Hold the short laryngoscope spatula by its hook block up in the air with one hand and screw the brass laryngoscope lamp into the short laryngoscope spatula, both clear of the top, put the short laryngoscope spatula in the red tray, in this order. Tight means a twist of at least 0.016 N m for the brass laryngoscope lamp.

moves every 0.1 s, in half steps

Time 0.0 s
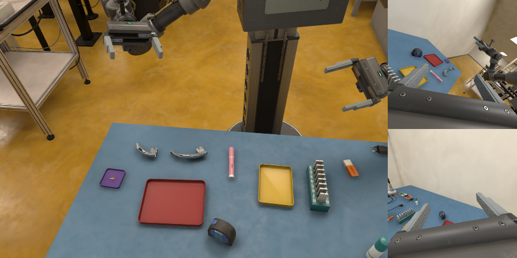C547 R457599409533507406410472466110e433643511 L585635408403507478477459588110e690656465

R500500500500500500460
R492512500504502499460
R480532499509506498460
R462558496516510497460
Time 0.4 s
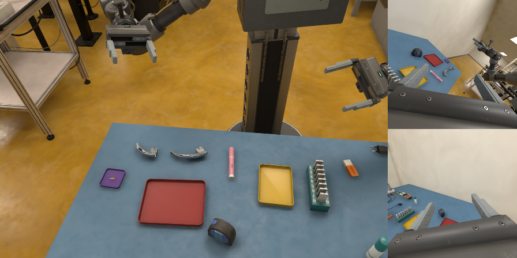C547 R454604409531511405409475468081e434644512 L585635408403507478477459588110e690656465

R448582496524512494460
R438596496530514495460
R435600496530516495468
R435598496530518495500
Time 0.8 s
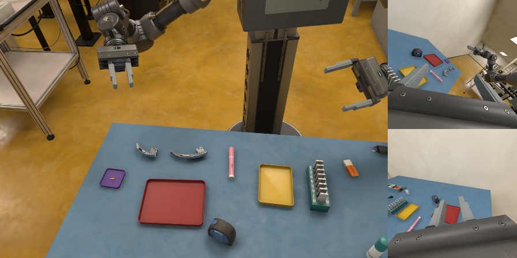C547 R441624408522529407405485473028e434644516 L585635408403507478477459588110e690656465

R438598496530518495500
R439598498530516495500
R438598499529516496500
R436598498529516496500
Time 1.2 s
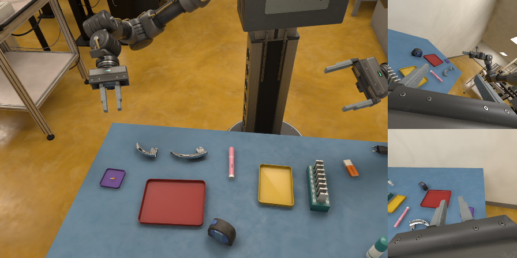C547 R428645407513548413402493482028e433643518 L585635408403507478477459588110e690656465

R438596496527516495500
R445600493527516495500e494494481
R454602487523514496500e499500474
R467602475517510498500e506510468
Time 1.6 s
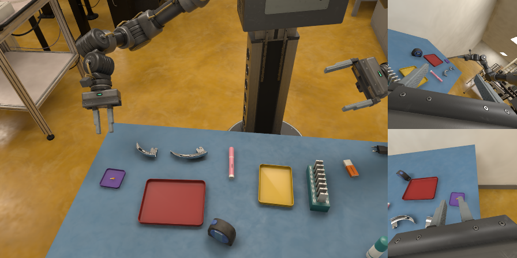C547 R417666405507562422400500491028e432641514 L585635408403507478477459588110e690656465

R484598464510506499500e513522464
R495586461
R500564467
R503538479
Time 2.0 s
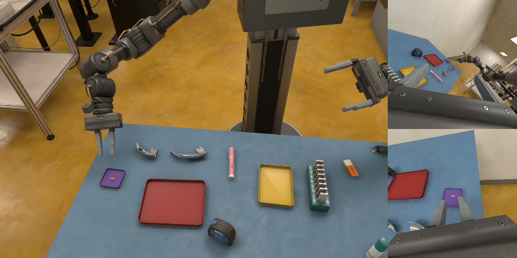C547 R416683398506565424400500493028e435645508 L585635408403507478477458588110e690656465

R503514492
hold
hold
hold
hold
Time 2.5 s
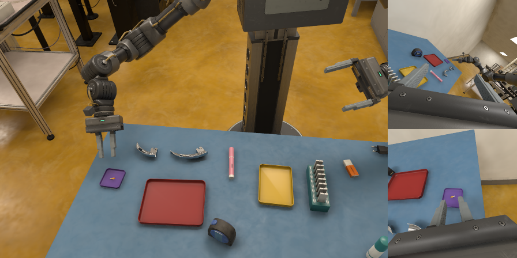C547 R416684398506564424400500493028e435646507 L585635408403507478477459588110e690656465

R504512486500498500500
R506526471500496500500
R507538459500496500500
R507544454500496500500
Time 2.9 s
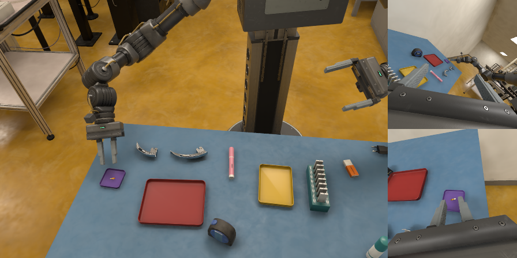C547 R417689392507564424400500491028e436647501 L585635408403507478477459588110e690656465

R508540464500496500500
R504532475
R504524486
R502518490
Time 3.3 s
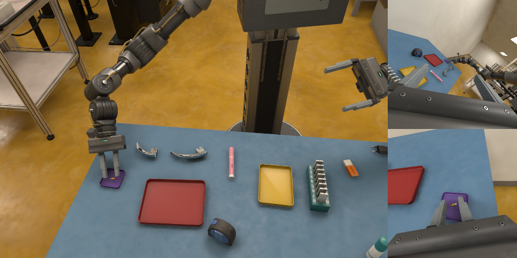C547 R418696386509564424401500489028e439648494 L585635408403507478477459588110e690656465

R500512494
R500508497
hold
hold
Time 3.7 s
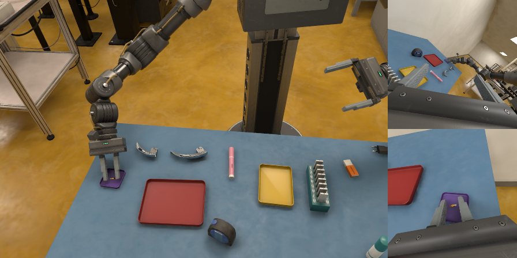C547 R418697385509564424401500489028e439649493 L585635408403507478477459588110e690656465

R500504500500500500497
hold
hold
R500504500501500499497
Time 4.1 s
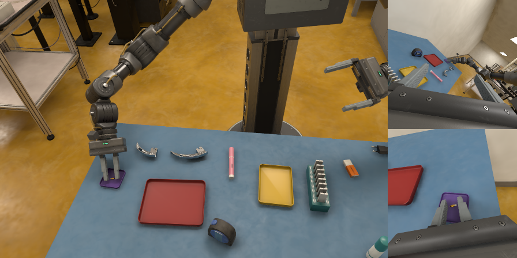C547 R418697385509564423401500489025e439649493 L585635408403507478477459588110e690656465

hold
R500504500501500501497
R501504501
R501504501500500500497e506506498
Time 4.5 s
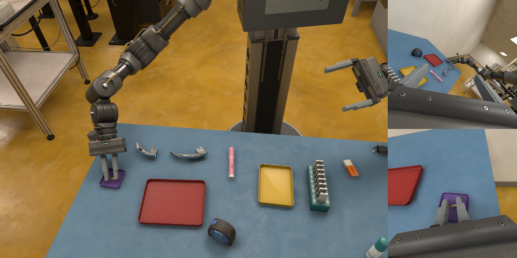C547 R418697385508564424401500489019e439649493 L585635408403507478477459588110e690656465

hold
R500504500501500499497
hold
hold
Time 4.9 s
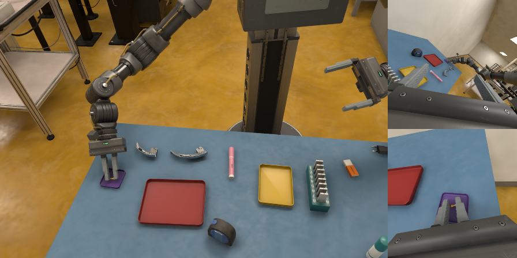C547 R418697385509564424401500489016e440649493 L585635408403507478477459588110e690656465

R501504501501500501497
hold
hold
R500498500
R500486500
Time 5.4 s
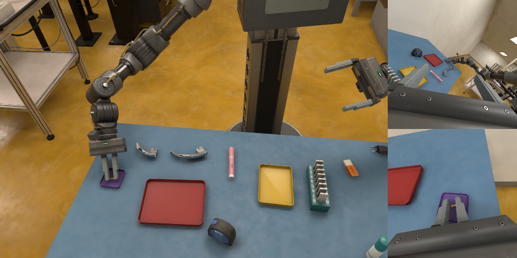C547 R418697385508564424401500489016e440649493 L585635408403507478477459588110e690656465

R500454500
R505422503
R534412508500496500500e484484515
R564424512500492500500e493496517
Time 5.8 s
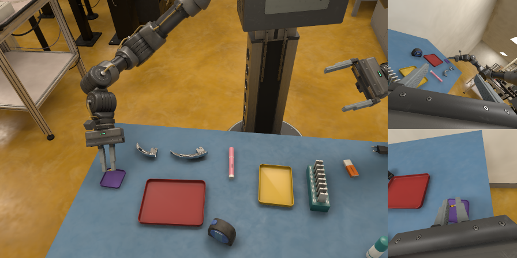C547 R421684386509564424401500488017e437646496 L585635408403507478477459588110e690656465

R590454517499488499500e504512520
R605480519500484497500e513522521
R615498521501484499500e519530518
R615500521500484500500e520528514
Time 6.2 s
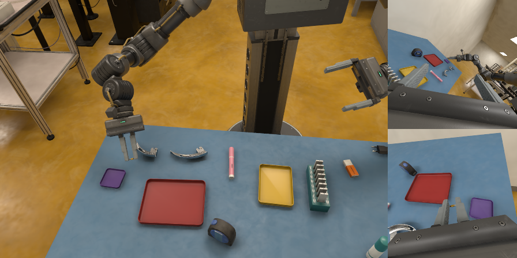C547 R441678390516565425402500479016e439650500 L585635408403507478477458588110e690656465

R616502522499484499500e522528513
R616502522499484499500e522526507
R616502522500484500500e523526501
R613500522500484500500e523524496
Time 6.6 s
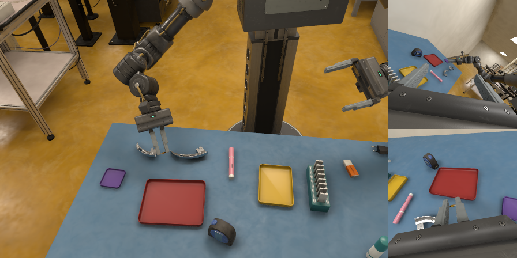C547 R465678395524564427405499468016e443655502 L585635408403507478477459588110e690656465

R612500521501484499500e523522490
R612502521501484499500
R612500521500484500500
R613500522500486500500
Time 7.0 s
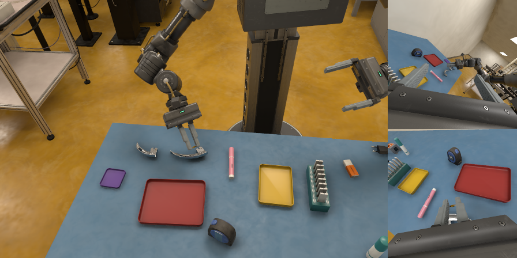C547 R489678399532565431409500458016e449660499 L585635408403507478477459588110e690656465

R613500522499486499500e521516476
R615500521500484497500e517510468
R611500522501484499500
R611502522500484500500
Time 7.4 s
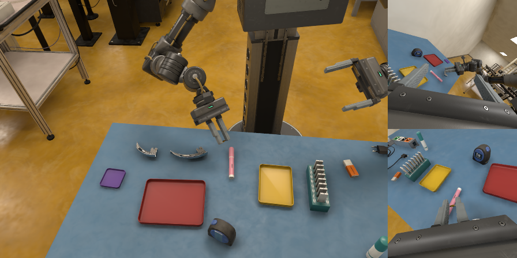C547 R513678404539564434414500449016e453663492 L585635408403507478477459588110e690656465

R608516522500486500500
R601534520500486500500
R571562514500490500500
R535582509
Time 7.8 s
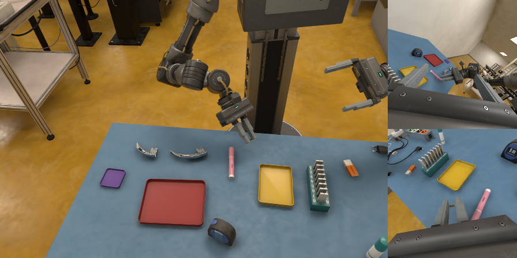C547 R534686407545564438419500441016e467672491 L586635408403507478477458588110e690656465

R510576505
R499554501e537524550
R497530500e521512530
R499516501e510506515
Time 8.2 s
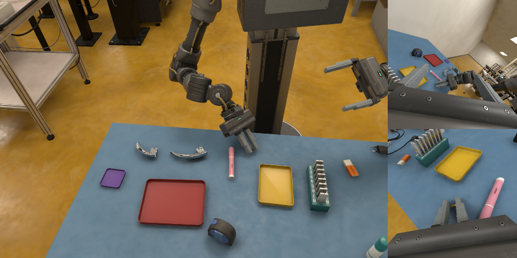C547 R535698408545564438420500441016e475678502 L585635408403507478477459588110e690656465

R497506500500500500500e502502506
hold
hold
hold
R500500500500500500516 L500500500500500500460
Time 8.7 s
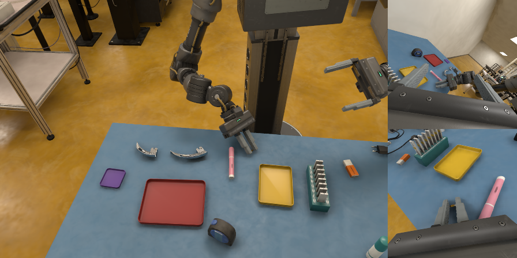C547 R535698408546564438420500441016e476678503 L585635408403507478477459588110e690656465

L500500500500500500460
L500500500500500500460
L500500500500500500460
L500500500500500500460
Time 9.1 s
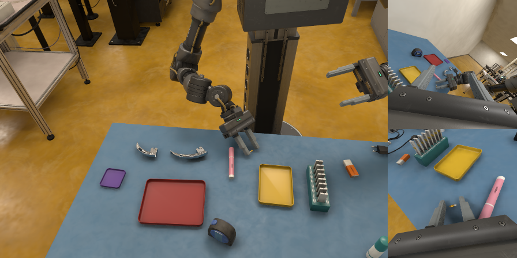C547 R535698408546564438420500441032e476678503 L585635408403507478477459588073e690656465

L500500500500500500460
L500500500500500500460
L500500500500500500473
hold
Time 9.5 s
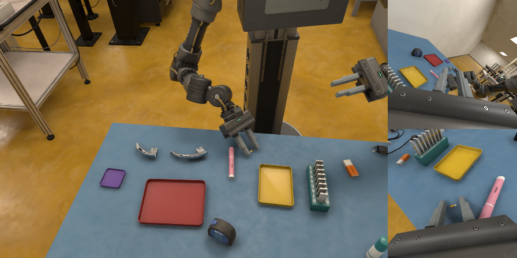C547 R535698408546564438420500441032e476678503 L585635408403507478477459588017e690656465

hold
L499500501
R500498500 L488512505499498493500
R499492501 L474526510498496486500
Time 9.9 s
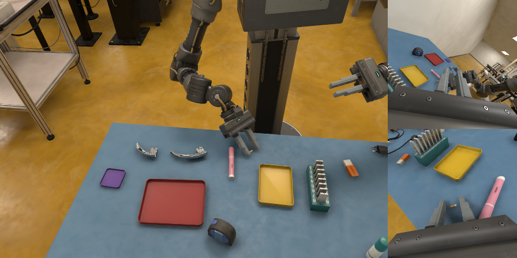C547 R535698408546564438420500441032e475678503 L584637408403510477475460588017e690656465

R498480504 L457542514497492476500
R495466507 L442556519496490469500
R491444508 L438562520495490464500
R482424513500502500500 L441562521495490464500
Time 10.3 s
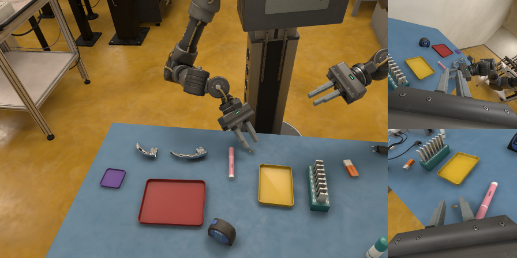C547 R533689410545564438419500441032e470675498 L572648412410531470461470587017e683658461

R459426520499508499500 L442560519495490467500
R432440529496516498500 L441560521495490467500
R413462535495522497500e444472566 L439562522495490464500
R403482535493524498500e466488603 L439562522495488464500
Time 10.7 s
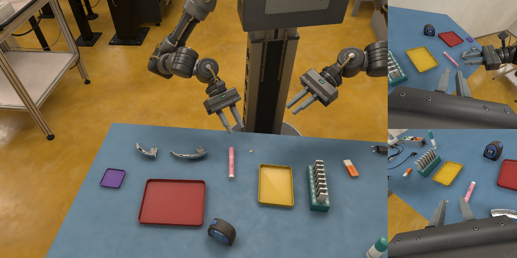C547 R518678416538561431413499452032e456667500 L559661416422550462449484584017e669659454

R397496535493526498500 L439566519495488464500
R398500532492526500500 L441570515496490466500
R398502532490526498500 L445578504497492473500
R396500534490528498500 L448582493497494481500
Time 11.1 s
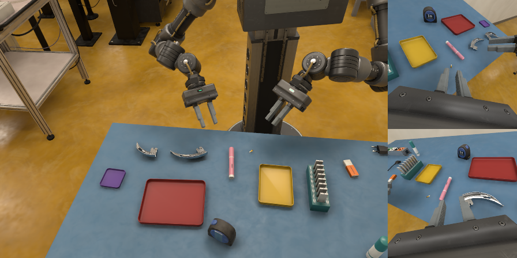C547 R497678423525557422405499468032e455665526 L547677418437564456441498581017e651660451

R395500535493528498500 L462574488
R395500535493528498500 L477554486
R396502534492528500500 L491526490
R395502535492530500500e551502572
